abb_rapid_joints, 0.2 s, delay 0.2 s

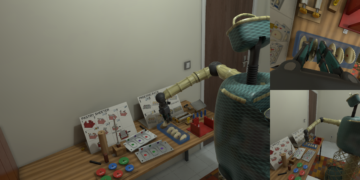R joints 93 19 67 92 88 82 162, 746 -3 105, 0 -25 -97, -100 -2 0, 22. Torso joints 741. Base. Camera -507 886 1046, 83 -41 -39, -48 -87 -11
MoveAbsJ [93.2,19.0,67.3,92.0,88.0,81.9,162.2], vmax, fine, tool0;
g_MoveTo 22.2;
Set_torso [740.8];
Set_base [0.0,0.0,0.0];

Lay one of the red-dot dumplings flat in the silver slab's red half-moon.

MoveAbsJ [93.9,19.2,67.6,92.4,88.7,82.4,162.5], vmax, fine, tool0;
g_MoveTo 20.8;
Set_base [0.1,0.0,0.0];
